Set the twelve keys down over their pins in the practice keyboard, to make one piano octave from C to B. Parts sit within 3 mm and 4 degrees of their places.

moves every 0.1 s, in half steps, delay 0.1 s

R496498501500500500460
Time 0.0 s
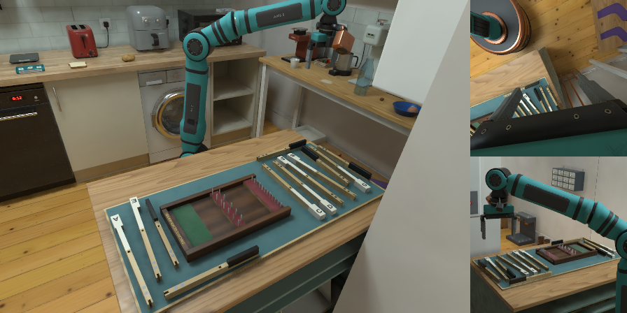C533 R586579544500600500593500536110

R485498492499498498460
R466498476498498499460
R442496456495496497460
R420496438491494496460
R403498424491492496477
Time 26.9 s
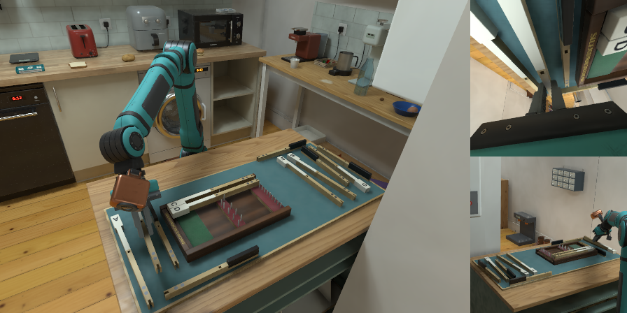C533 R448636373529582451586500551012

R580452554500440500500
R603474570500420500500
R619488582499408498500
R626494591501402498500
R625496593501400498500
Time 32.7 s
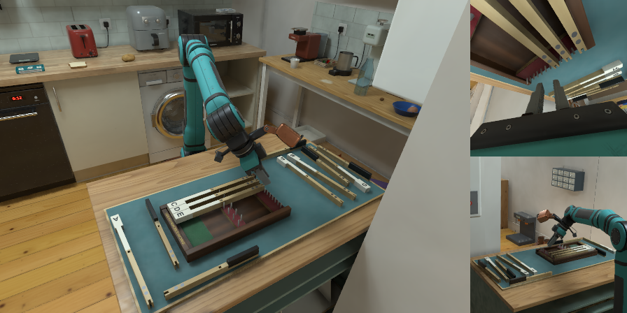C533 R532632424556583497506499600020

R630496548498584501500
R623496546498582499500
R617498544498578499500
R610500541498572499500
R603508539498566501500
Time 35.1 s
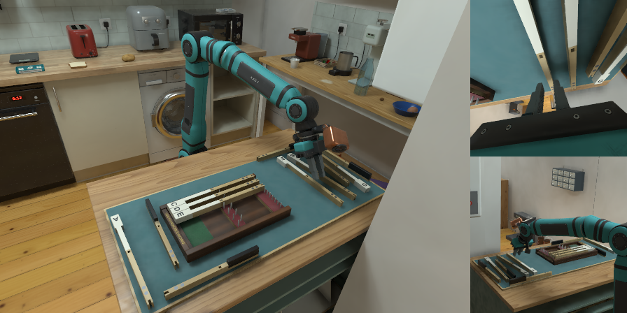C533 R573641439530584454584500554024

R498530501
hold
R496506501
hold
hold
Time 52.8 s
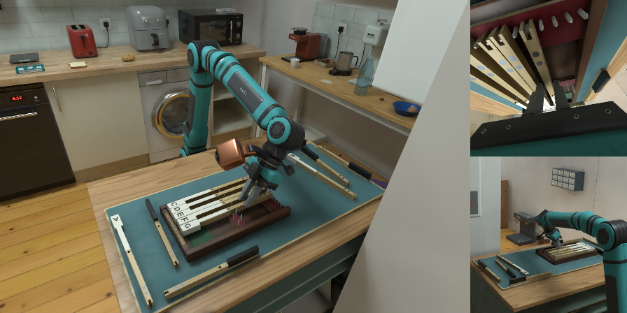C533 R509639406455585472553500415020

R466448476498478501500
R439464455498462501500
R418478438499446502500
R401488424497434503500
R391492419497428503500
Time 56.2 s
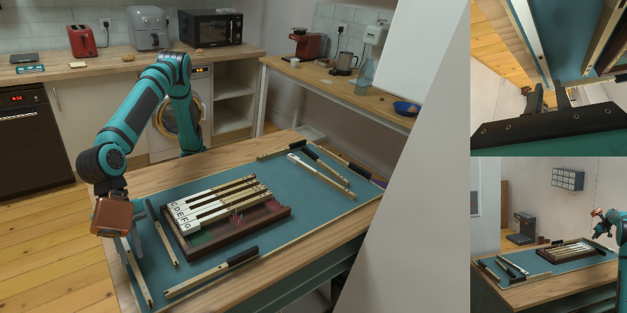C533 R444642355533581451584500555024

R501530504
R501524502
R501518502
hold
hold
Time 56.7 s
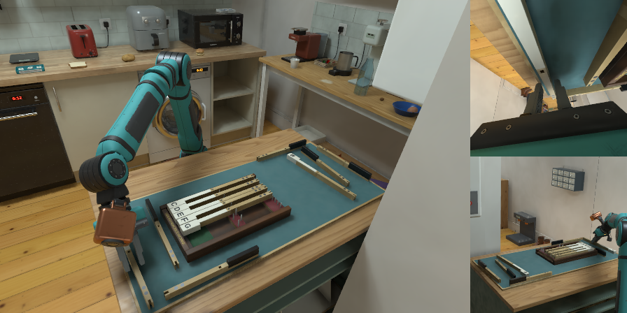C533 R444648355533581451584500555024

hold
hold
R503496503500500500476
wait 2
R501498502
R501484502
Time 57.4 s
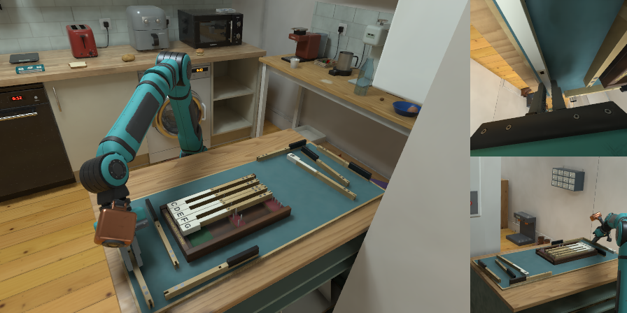C533 R444648355533581451584500555012

R501462502
R504436505498498501500
R509416508498496501500
R526416518498486501500
R548428530500472500500
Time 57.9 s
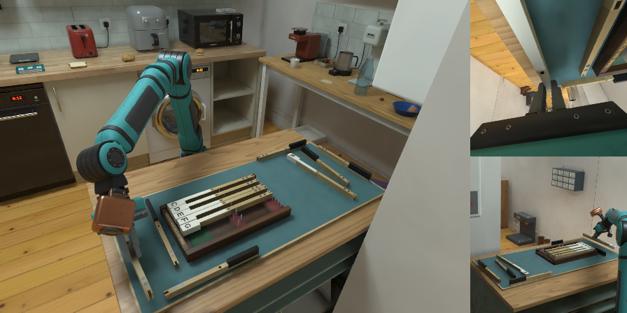C533 R445636356534581451582500557012

R578450546500454500500
R601470563500438500500
R619486574500426500500
R629494581502420499500
R632496585502416499500
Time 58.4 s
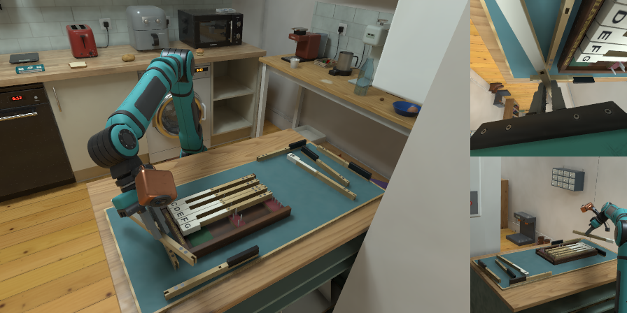C533 R465630368550581469551501586012

R633496587501416498500
R631498587501416498500
R630498590501416498500
R625498587502418499500
R620498584502420499500
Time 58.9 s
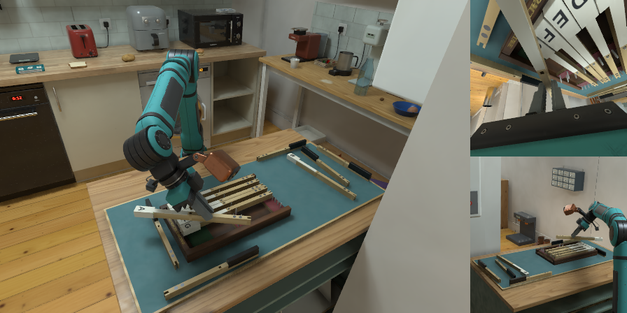C533 R491630385559581502494501600012

R611498576502426499500
R596502568502434499500
R579508557502448499500
R558514542502460499500
R537514529502474499500
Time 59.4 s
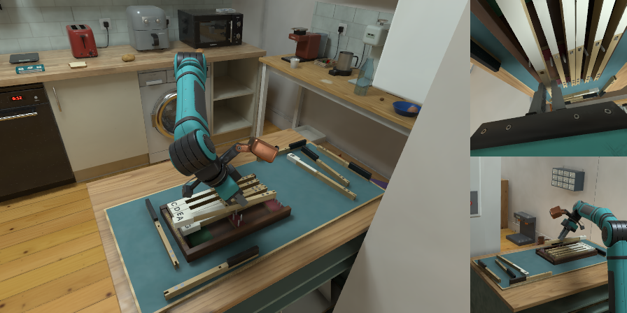C533 R510631399552581527452501588012

R519512515
R507508509
R501502504
hold
hold
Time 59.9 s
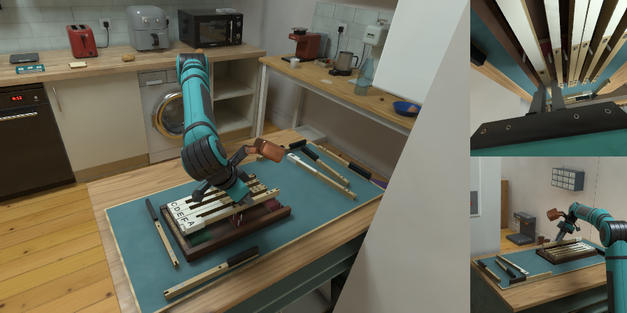C533 R513633400550581531447500585012

R501498502
hold
hold
R499498502
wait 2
R501500502
R501502502
R501506502
R501508502
R501510502
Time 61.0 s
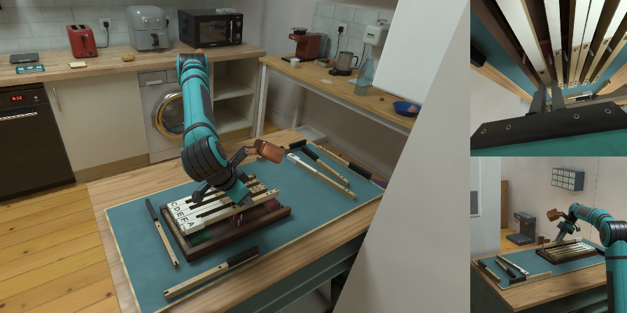C533 R512634400550581531447500585012

R501512502
R501512502
R501512502
R501512502
R501512502
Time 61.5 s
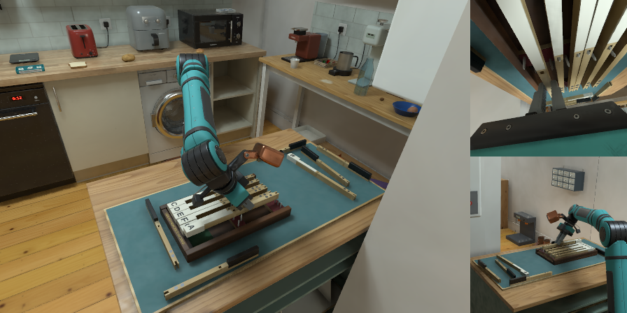C533 R512637400550581531447500585012

R501512502
R501512502
R501512502
R501508502
R501504502
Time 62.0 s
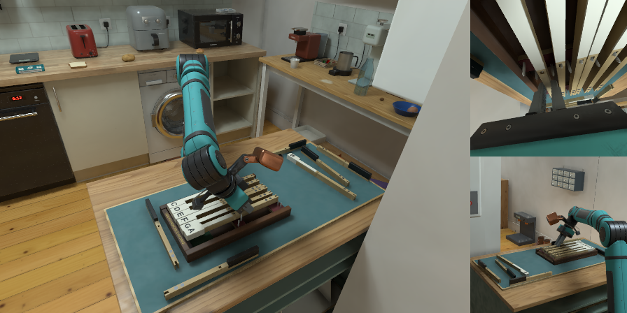C533 R512641400550581531447500585012

hold
hold
hold
R501498502500500500510
R501498502500500500508
hold
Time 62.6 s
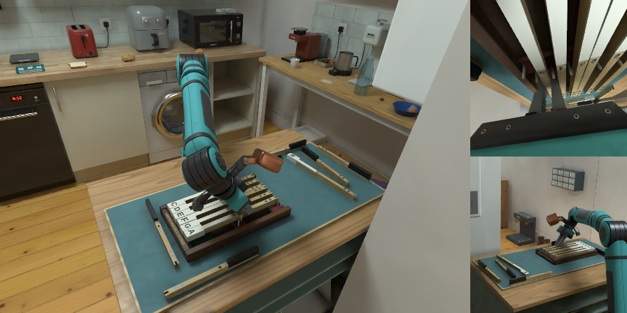C533 R512641400550581531447500585022

hold
R501490502
R501470502
R508452506500504500500
R523446516500512500500
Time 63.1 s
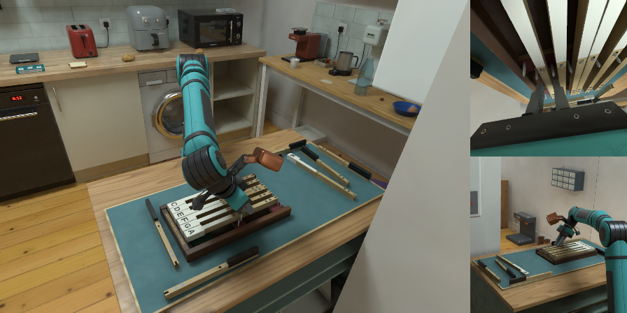C533 R513638400550581531447500585020

R546452530500524500500
R574466547499540502500
R598480559499554502500
R614490569499564502500
R621494574498568501500
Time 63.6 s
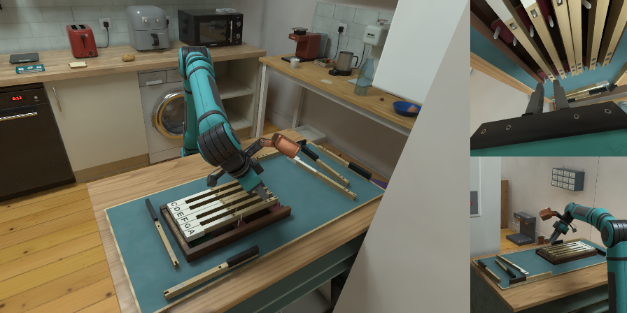C533 R528632409555582516473499596020

R624496577498570501500
R624496577498572501500
R622498577498572501500
R620498576498572501500
R620498578498570501500
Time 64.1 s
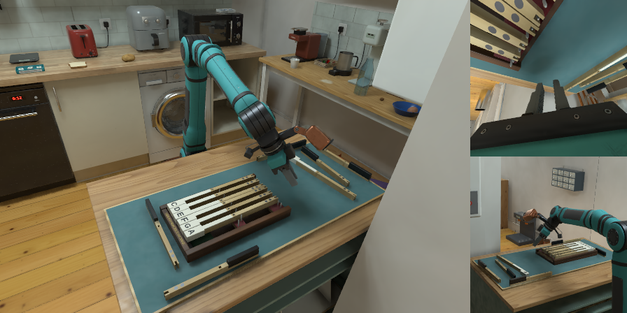C533 R553632425555583487524500597020

R618496577498570501500
R616498577500568500500
R608502573500566500500
R598512568500558500500
R583522557498550501500
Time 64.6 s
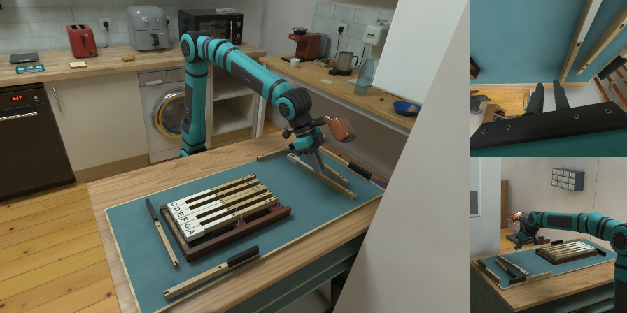C533 R576633440541584464566500575020

R560532543500538500500
R540536530499526498500
R520532517499514498500
R509524508
R501514504500502500500
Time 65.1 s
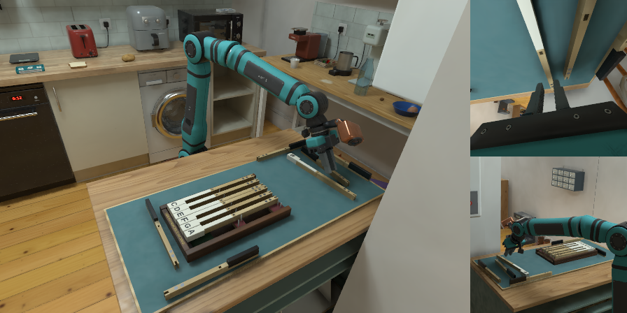C533 R585640446534583456579500561020

hold
hold
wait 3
R496496499
hold
hold
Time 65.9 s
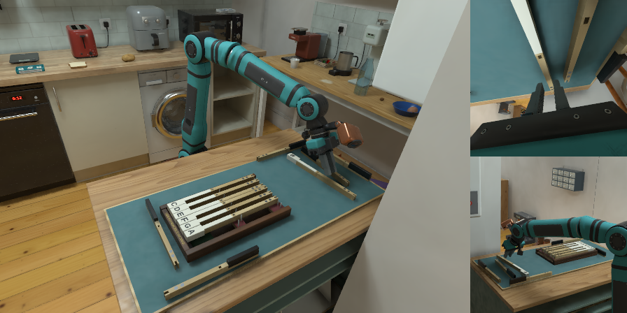C533 R585641446534583456579500561020

R496496501
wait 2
R498510501500500500504
R498524501
R498534501
R498532501
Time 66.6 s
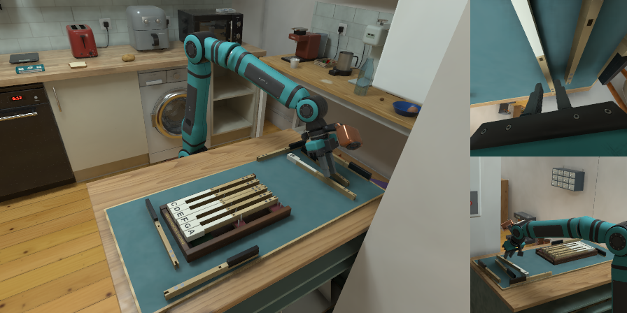C533 R585644446534583456579500561024

R497526503
R497518503
hold
R498502501
hold
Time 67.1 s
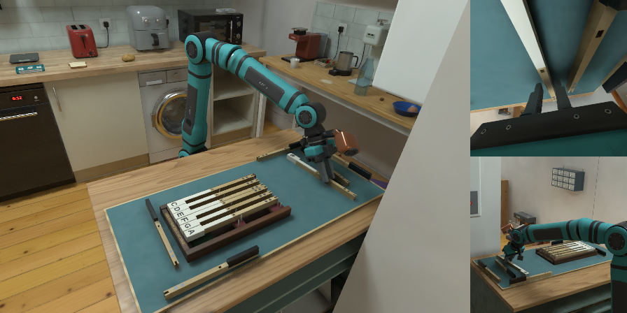C533 R585648446534583456579500561024

hold
hold
R496496501500500500476
hold
hold
R498498501
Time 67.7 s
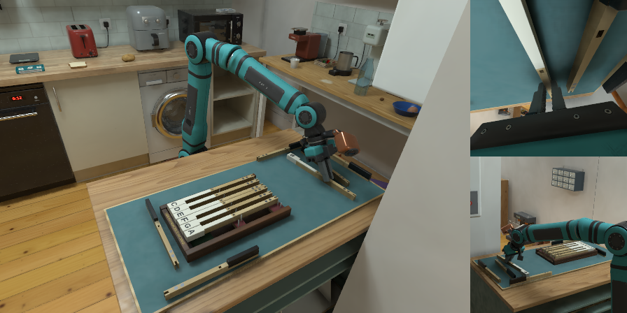C533 R585648446534583456579500561012

R499494502
R499474502
R498448501
R493424498500498500500
R485414492500492500500
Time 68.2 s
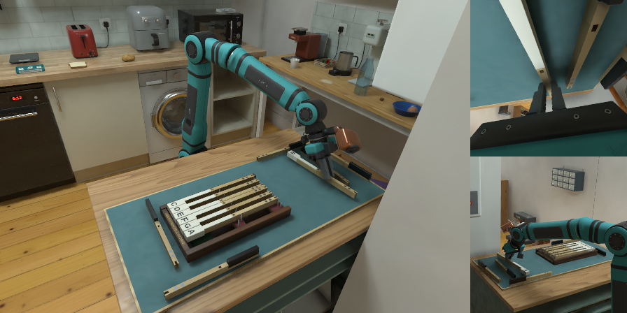C533 R585642446534584456579500561012

R469422480500482500500
R450438464499470498500
R426460444499456498500
R409478430499444498500
R397490423500438500500
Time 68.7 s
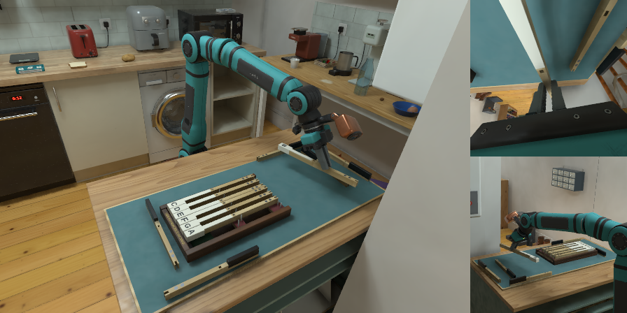C533 R574631438543584465563500578012

R392494421500434500500
R389496419500432500500
R388496420499432498500
R388498420500432500500
R388498420500432500500
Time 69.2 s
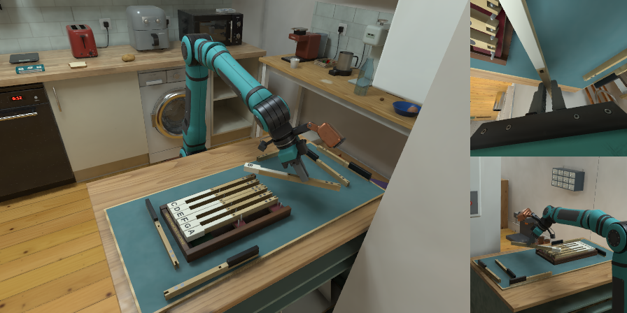C533 R552630421554583489519500598012

R386498420500432500500
R386500420500432500500
R387500424501434502500
R392500427501436502500
R405504436501444502500
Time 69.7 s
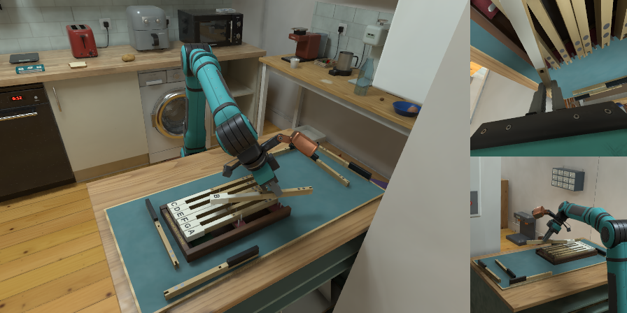C533 R529630404554583515472501596012

R418506445501452502500
R437512460501464502500
R454516470501472502500
R475516484
R490512493501492502500
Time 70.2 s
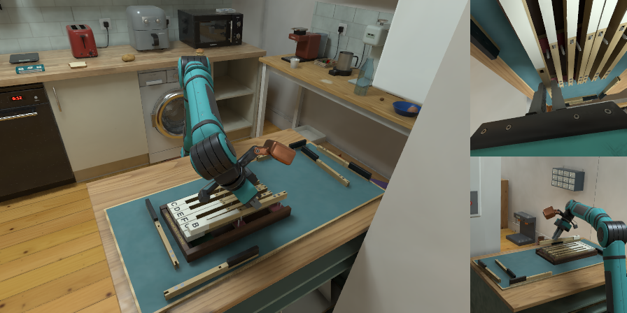C533 R516633395548583529448501585012

hold
hold
hold
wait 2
R503498503
hold
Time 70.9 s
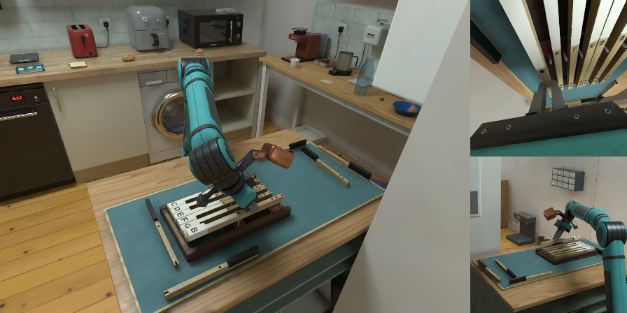C533 R516634394547583529447500585012

hold
R501498504
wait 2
R501498502
R501500502
R502504501
R501508504
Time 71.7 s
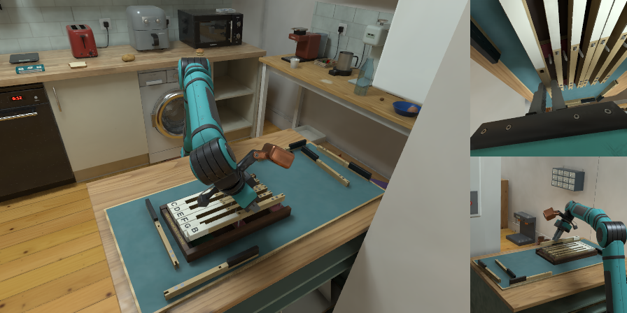C533 R516634395547583529447500585012

R501512504
R501512502
R501512502
R501512502
R501512502
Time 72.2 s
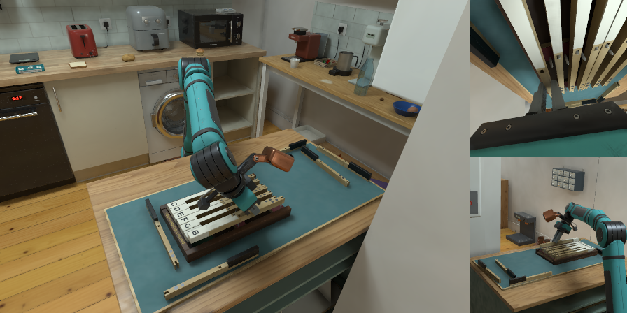C533 R516637395547583529447500585012

R501512502
R501512502
R501512502
R501512502
R501508502
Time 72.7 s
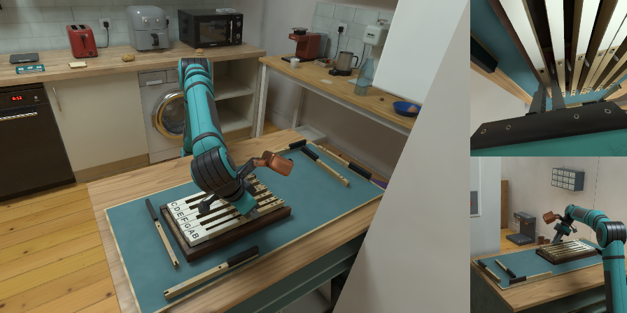C533 R516640395547583529447500585012

hold
hold
hold
R501498502500500500510
R501498502500500500508
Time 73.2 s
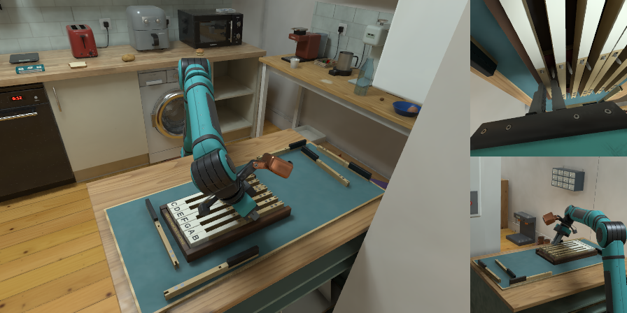C533 R516641395547583529447500585013

R501496502
R501476502
R501456504500502500500
R512446511500508500500
R524452520500518500500
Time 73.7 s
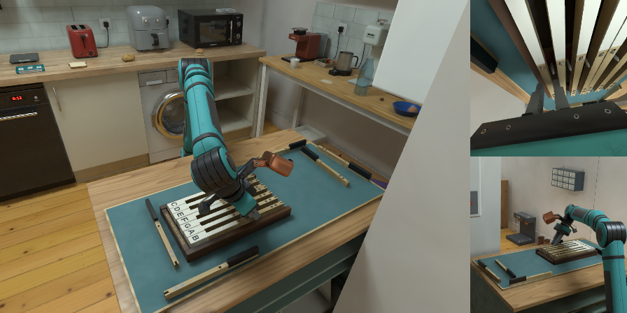C533 R516637395547583529447500585020

R542464530500530500500
R555476538500538500500
R562486543500544500500
R567492545500548500500
R565496544498550499500
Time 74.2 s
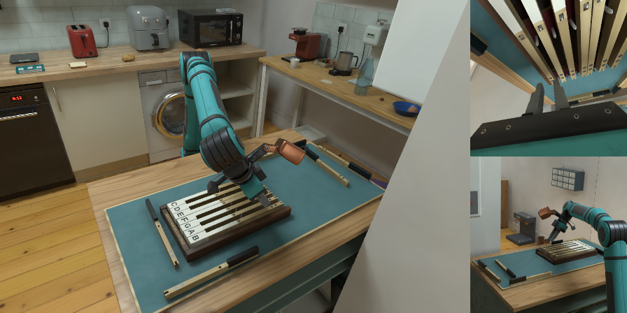C533 R526632401552583518469499595020

R567496545498550499500
R565496546498550499500
R565496546499550498500
R565496546499550498500
R566496548500548500500
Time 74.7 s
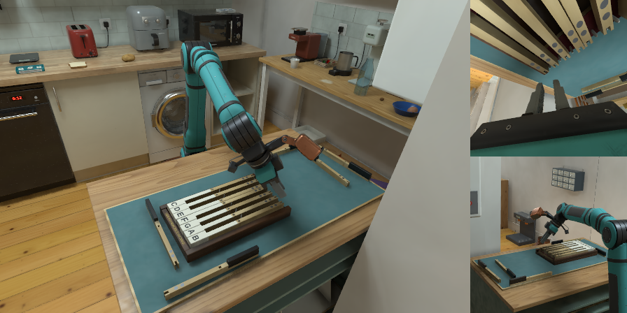C533 R539631410555583498504499600020

R568496549498548501500
R569498553498548501500
R574496556498550499500
R578498561498550499500
R586496567498550499500
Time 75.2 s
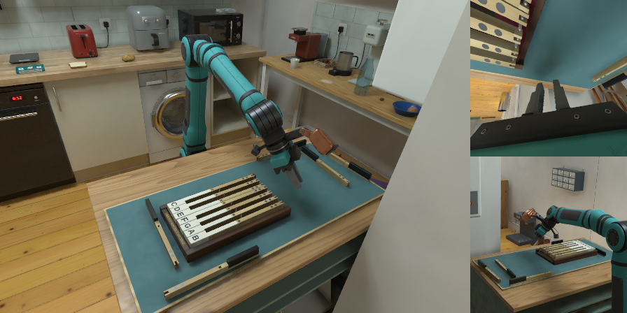C533 R554631421551583479539500592020

R593496571498548499500
R599496578499546498500
R604496580499542498500
R608496586499536498500
R608496588500532500500
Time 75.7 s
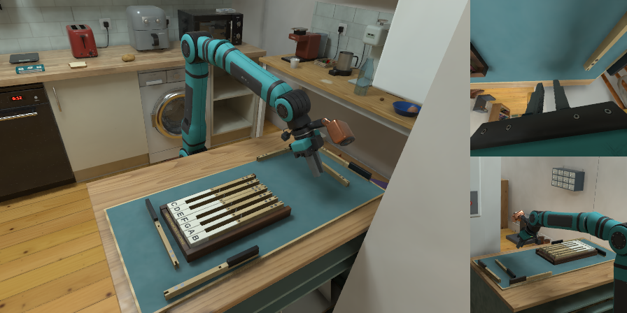C533 R574632436541583463567500574020

R608496588500526500500
R610498587500520500500
R610498587499516498500
R608502586499514498500
R598510580499514498500
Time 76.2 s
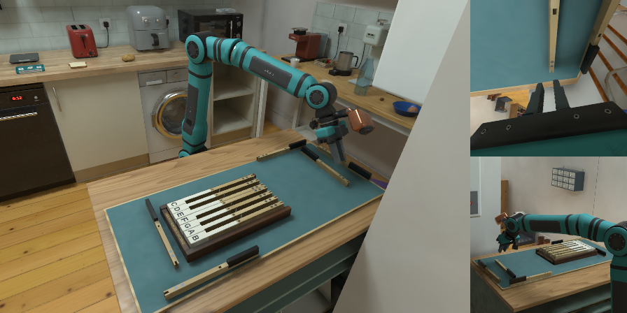C533 R597632454534583456579501562020

R587520571499512498500
R566532556502510499500
R545538539502506499500
R523534523
R510528512
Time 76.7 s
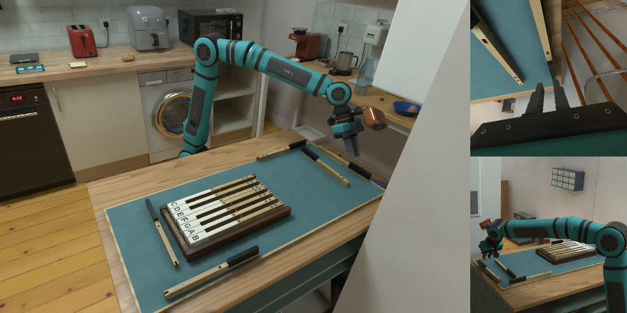C533 R612637467531583453583500555020

R504516505
hold
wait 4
R496496501
R494496500
hold
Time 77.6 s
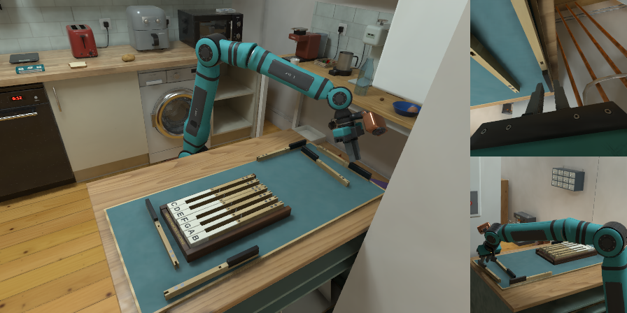C533 R613640467531583454583500555020

hold
hold
hold
R498506501500500500504
R498516501
R498522501
